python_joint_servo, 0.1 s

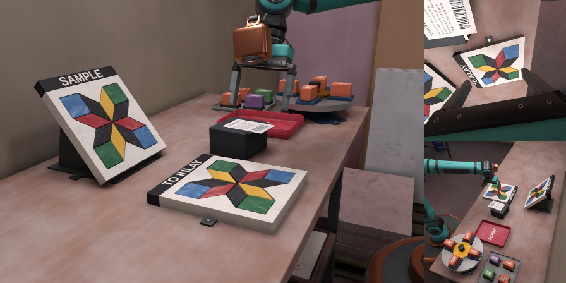R joints -44 -6 104 20 72 -67, 423 449 171, -10 35 -93, -96 -28 0, 110. Camera -80 1077 367, 68 -65 -34, -70 -71 -3
arm.servo_j([-0.767, -0.104, 1.822, 0.348, 1.259, -1.168])
arm.gripper.move(0.110)

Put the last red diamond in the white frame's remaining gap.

finish()
